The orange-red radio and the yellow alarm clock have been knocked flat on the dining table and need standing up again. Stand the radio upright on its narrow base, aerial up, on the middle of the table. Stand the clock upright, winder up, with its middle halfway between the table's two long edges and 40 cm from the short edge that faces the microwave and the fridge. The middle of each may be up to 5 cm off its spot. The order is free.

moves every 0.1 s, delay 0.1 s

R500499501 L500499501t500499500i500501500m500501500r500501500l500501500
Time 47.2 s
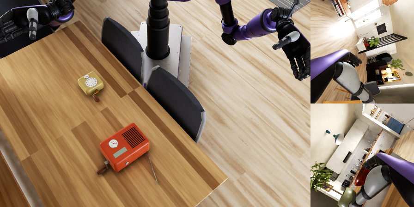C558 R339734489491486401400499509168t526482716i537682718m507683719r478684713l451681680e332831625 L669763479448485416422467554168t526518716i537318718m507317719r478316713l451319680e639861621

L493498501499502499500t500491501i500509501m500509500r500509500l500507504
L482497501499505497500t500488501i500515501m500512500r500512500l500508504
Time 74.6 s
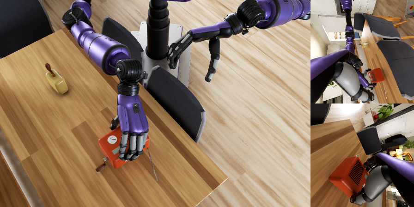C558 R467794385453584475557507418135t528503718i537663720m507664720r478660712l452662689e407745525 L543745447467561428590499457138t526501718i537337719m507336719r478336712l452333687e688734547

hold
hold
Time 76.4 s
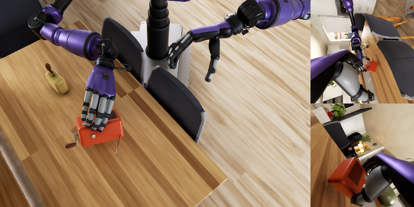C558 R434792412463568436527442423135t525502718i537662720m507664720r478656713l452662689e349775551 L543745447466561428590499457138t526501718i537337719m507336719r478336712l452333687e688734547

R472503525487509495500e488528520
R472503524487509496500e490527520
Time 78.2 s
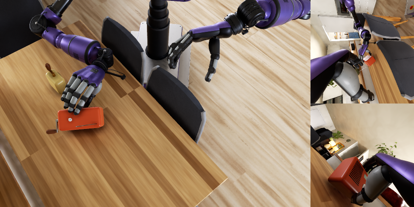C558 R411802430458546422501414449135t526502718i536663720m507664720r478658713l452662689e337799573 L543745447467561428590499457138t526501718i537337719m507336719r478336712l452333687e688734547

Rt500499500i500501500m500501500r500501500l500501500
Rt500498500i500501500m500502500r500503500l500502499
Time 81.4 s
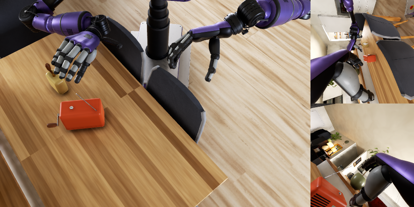C558 R409760449458547422502415448153t526493718i537671720m507672720r478672713l451673684e328783573 L543745447467561428590499457138t526501718i537337719m507336719r478336712l452333687e688734547

R500466501e503489491
R499482502
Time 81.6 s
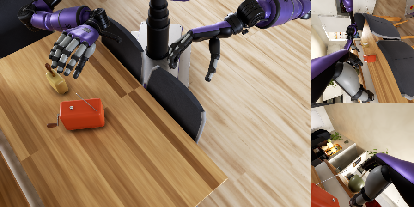C558 R409751449458547422501415447153t526493718i537671720m507672720r478672713l451673684e329778570 L543745447467561428590499457138t526501718i537337719m507336719r478336712l452333687e688734547

R500494501
hold
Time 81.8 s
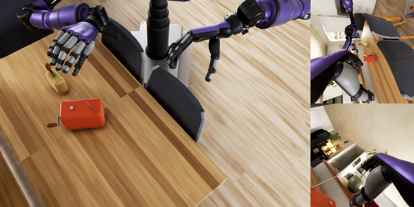C558 R409748450458547422501415447153t526493718i537671720m507672720r478672713l451673684e329776569 L543745447467561428590499457138t526501718i537337719m507336719r478336712l452333687e688734547

R500499501
hold
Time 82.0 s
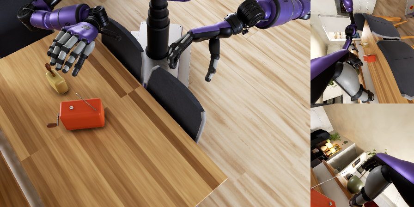C558 R409748449458546422501414448153t526493718i537671720m507672720r478672713l451673684e329776569 L543745447467561428590499457138t526501718i537337719m507336719r478336712l452333687e688734547

hold
R500500501
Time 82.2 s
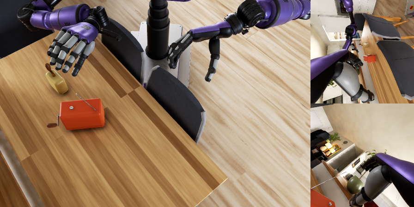C558 R409748449458546422501414449153t526493718i537671720m507672720r478672713l451673684e329776569 L543745447467561428590499457138t526501718i537337719m507336719r478336712l452333687e688734547

hold
hold
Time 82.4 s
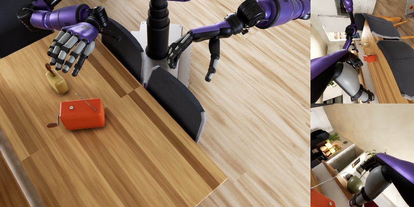C558 R409748449458546422501414449153t526493718i537671720m507672720r478672713l451673684e329776569 L543745447467561428590499457138t526501718i537337719m507336719r478336712l452333687e688734547

R501499501
hold
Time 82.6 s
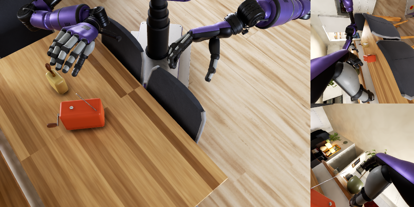C558 R409748449458546422501414449153t526493718i537671720m507672720r478672713l451673684e329776569 L543745447467561428590499457138t526501718i537337719m507336719r478336712l452333687e688734547

hold
hold
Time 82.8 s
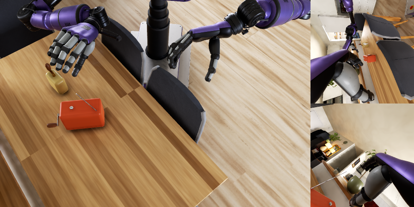C558 R409748449458546422501414449153t526493718i537671720m507672720r478672713l451673684e329777569 L543745447467561428590499457138t526501718i537337719m507336719r478336712l452333687e688734547

R500498501
hold
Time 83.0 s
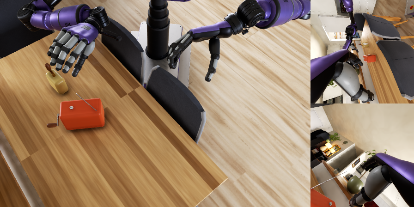C558 R409748449458546422501414449153t526493718i537671720m507672720r478672713l451673684e329777569 L543745447467561428590499457138t526501718i537337719m507336719r478336712l452333687e688734547

hold
hold
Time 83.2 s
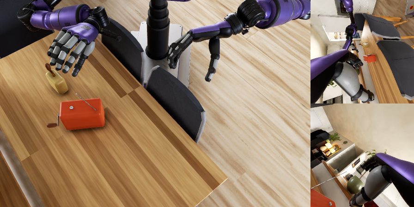C558 R409748449458546422501414449153t526493718i537671720m507672720r478672713l451673684e329776569 L543745447467561428590499457138t526501718i537337719m507336719r478336712l452333687e688734547

hold
hold
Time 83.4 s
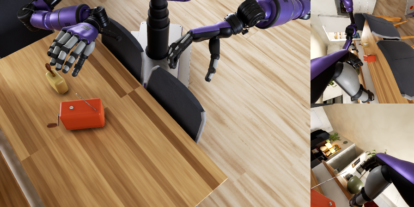C558 R409748449458546422501414449153t526493718i537671720m507672720r478672713l451673684e329776569 L543745447467561428590499457138t526501718i537337719m507336719r478336712l452333687e688734547

hold
hold
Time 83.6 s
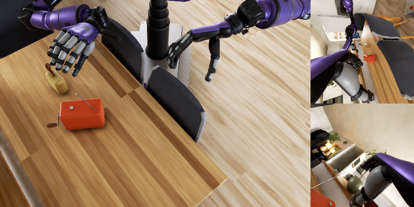C558 R409748449458546422501414449153t526493718i537671720m507672720r478672713l451673684e329776569 L543745447467561428590499457138t526501718i537337719m507336719r478336712l452333687e688734547

hold
hold
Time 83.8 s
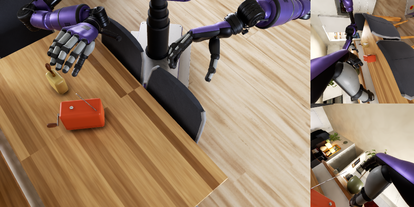C558 R409748449458546422501414449153t526493718i537671720m507672720r478672713l451673684e329776569 L543745447467561428590499457138t526501718i537337719m507336719r478336712l452333687e688734547

hold
hold
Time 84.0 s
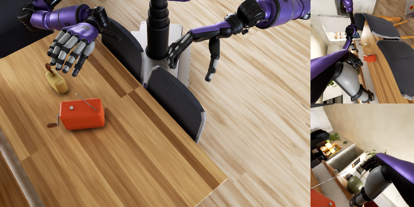C558 R409748449458546422501414449153t526493718i537671720m507672720r478672713l451673684e329776569 L543745447467561428590499457138t526501718i537337719m507336719r478336712l452333687e688734547

done
